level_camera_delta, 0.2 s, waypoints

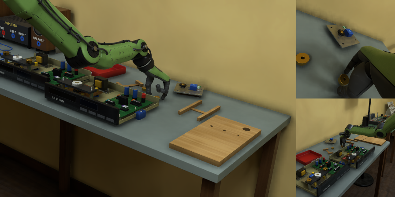R 91 680 1755, 0 100 -1, 94 0 33, 21, tips 15 23 124, 15 72 125, 7 44 71, -10 40 65. Base. Camera 682, 3 37 93, 100 -8 0

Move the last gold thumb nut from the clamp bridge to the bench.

R500493500500500500496t501505499i500497500m500500503r500500500 B500500500
